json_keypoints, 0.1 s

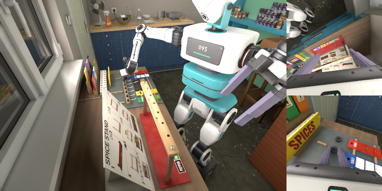R 288 -573 25, -13 -70 -70, -98 18 0, 28. L 390 292 345, 31 -29 -91, 70 71 0, 128. Base. Camera 826 418 664, -47 -65 -60, -80 60 -3
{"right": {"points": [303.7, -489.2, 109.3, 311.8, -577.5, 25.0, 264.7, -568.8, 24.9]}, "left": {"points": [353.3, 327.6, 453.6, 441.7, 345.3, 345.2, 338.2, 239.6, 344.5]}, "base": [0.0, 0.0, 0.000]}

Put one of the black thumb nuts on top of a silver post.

{"right": {"points": [304.6, -487.3, 122.1, 300.0, -572.4, 37.0, 280.3, -569.0, 37.0]}, "left": {"points": [353.7, 327.3, 453.6, 442.1, 345.1, 345.2, 338.5, 239.4, 344.4]}, "base": [-0.1, 0.0, 0.000]}
